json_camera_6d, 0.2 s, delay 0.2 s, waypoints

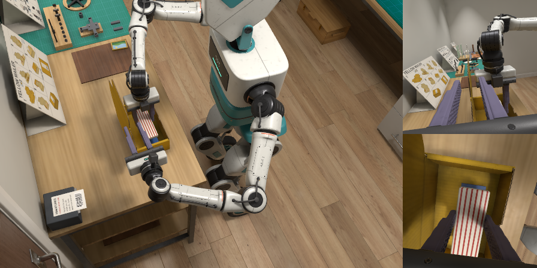R -234 -57 1618, -5 53 85, 91 -32 25, 55. L -235 -17 1362, -40 -74 54, 92 -32 25, 36. Base. Camera 1424, 5 -53 -85
{"right": {"position": [-0.234, -0.057, 1.618], "rotation": [-0.407, -0.785, 0.468, 0.912, -0.322, 0.253], "gripper": 0.055}, "left": {"position": [-0.235, -0.017, 1.362], "rotation": [0.014, -0.598, -0.801, 0.915, -0.316, 0.251], "gripper": 0.036}, "base": [0.000, 0.000, 0.000]}

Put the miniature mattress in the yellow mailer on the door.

{"right": {"position": [-0.236, -0.035, 1.654], "rotation": [-0.407, -0.784, 0.468, 0.912, -0.322, 0.255], "gripper": 0.065}, "left": {"position": [-0.236, -0.017, 1.362], "rotation": [0.014, -0.598, -0.801, 0.915, -0.316, 0.251], "gripper": 0.036}, "base": [0.000, 0.000, -0.001]}
